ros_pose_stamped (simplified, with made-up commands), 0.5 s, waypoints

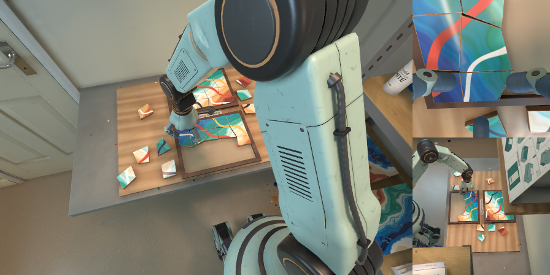R 405 179 69, 0 0 -100, -85 53 0, 56, tips 0 -36 137, 31 18 137, -31 18 137. Base. Camera 36 195 685, 47 -11 -87, -23 -97 0
pose: {position: {x: 0.4046, y: 0.1785, z: 0.0687}, orientation: {x: 0.483, y: -0.876, z: 0.001, w: 0.002}}
gripper: {position: 0.0556}
thumb: {thumb_x: 0.0000, thumb_y: -0.0359, thumb_z: 0.1372}
index: {index_x: 0.0306, index_y: 0.0182, index_z: 0.1368}
middle: {middle_x: -0.0311, middle_y: 0.0179, middle_z: 0.1368}
base: {forward: 0.0000, left: 0.0000, turn_left: 0.000}

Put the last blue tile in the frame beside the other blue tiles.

pose: {position: {x: 0.4109, y: 0.2795, z: 0.0474}, orientation: {x: 0.766, y: -0.643, z: -0.002, w: -0.002}}
gripper: {position: 0.0553}
thumb: {thumb_x: 0.0000, thumb_y: -0.0353, thumb_z: 0.1364}
index: {index_x: 0.0308, index_y: 0.0184, index_z: 0.1369}
middle: {middle_x: -0.0312, middle_y: 0.0185, middle_z: 0.1364}
base: {forward: -0.0007, left: -0.0006, turn_left: 0.000}
